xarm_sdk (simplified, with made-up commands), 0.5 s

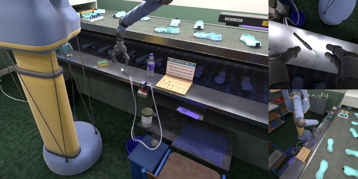R 431 -365 862, 0 1 -100, 5 100 1, 82, tips 0 -53 176, 15 51 178, -15 51 178. Base. Camera -966 -927 1562, 80 25 -55, 30 -95 1
arm.set_servo_cartesian([431.0, -365.3, 862.2, 179.5, 0.0, 177.4])
arm.set_gripper_position(456)
arm.move_thumb(0.0, -53.0, 176.5)
arm.move_index(15.2, 51.1, 177.8)
arm.move_middle(-15.2, 51.5, 178.2)
base.move(0.0, 0.0, 0.0)

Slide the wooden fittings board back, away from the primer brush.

arm.set_servo_cartesian([431.1, -365.0, 862.2, 179.5, 0.0, 177.4])
arm.set_gripper_position(457)
arm.move_thumb(0.0, -53.8, 176.5)
arm.move_index(15.2, 51.9, 177.8)
arm.move_middle(-15.2, 51.9, 178.2)
base.move(-12.5, -46.5, 0.0)
